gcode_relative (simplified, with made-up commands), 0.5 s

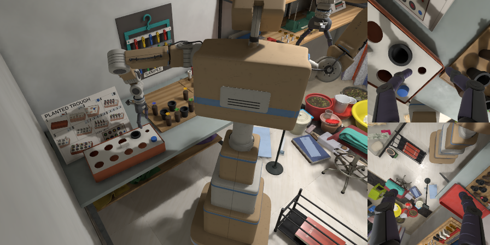R 291 -251 528, 0 0 -100, 0 100 0, 126, tips 0 -74 146, 0 74 147. L 26 563 118, 1 0 -100, 100 6 1, 71, tips 0 44 146, 0 -43 146. Base. Camera -996 -69 1127, 70 27 -66, 31 -95 -5

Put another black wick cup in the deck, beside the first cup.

T1 G91 G1 X0.4 Y-0.1 Z-0.1
T2 G91 G1 X107.5 Y-35.2 Z1.2 A0.1 B0.2 C-3.1 S70.6
